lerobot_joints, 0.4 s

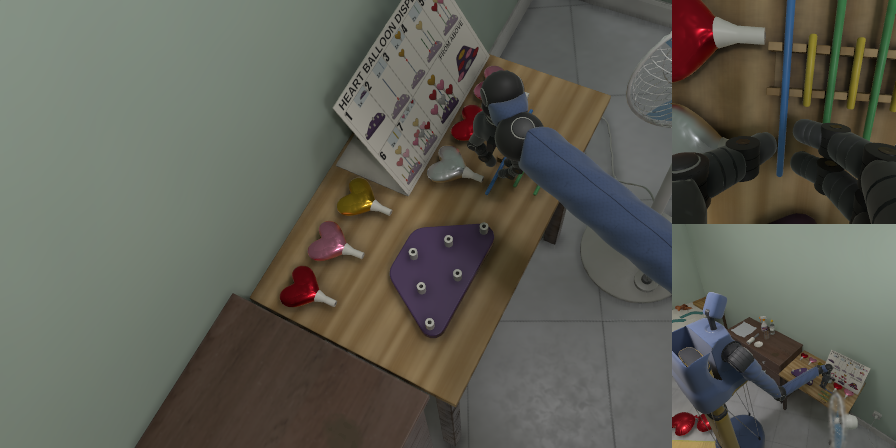R joints 20 11 12 78 27 -101 135, 783 -524 68, -1 0 -100, -100 -6 1, 12, tips 0 -18 176, 15 17 178, -15 17 178. Torso joints 923. Base. Camera 434 237 1526, 35 -29 -89, -83 -54 -16
{"j1.pos": 20.4, "j2.pos": 10.7, "j3.pos": 12.1, "j4.pos": 77.9, "j5.pos": 27.2, "j6.pos": -101.2, "j7.pos": 134.9, "grip.pos": 8, "thumb_x.pos": 0.0, "thumb_y.pos": -18.0, "thumb_z.pos": 176.5, "index_x.pos": 15.2, "index_y.pos": 16.9, "index_z.pos": 177.8, "middle_x.pos": -15.2, "middle_y.pos": 16.9, "middle_z.pos": 177.8, "t1.pos": 923.2, "forward.pos": 0.0, "left.pos": 0.0, "turn_left.pos": 0.0}

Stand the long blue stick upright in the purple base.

{"j1.pos": 20.6, "j2.pos": 9.9, "j3.pos": 13.1, "j4.pos": 75.5, "j5.pos": 27.3, "j6.pos": -98.6, "j7.pos": 134.1, "grip.pos": 8, "thumb_x.pos": 0.0, "thumb_y.pos": -18.3, "thumb_z.pos": 176.6, "index_x.pos": 15.2, "index_y.pos": 17.2, "index_z.pos": 177.9, "middle_x.pos": -15.2, "middle_y.pos": 17.2, "middle_z.pos": 177.9, "t1.pos": 923.2, "forward.pos": -0.1, "left.pos": 0.0, "turn_left.pos": 0.0}
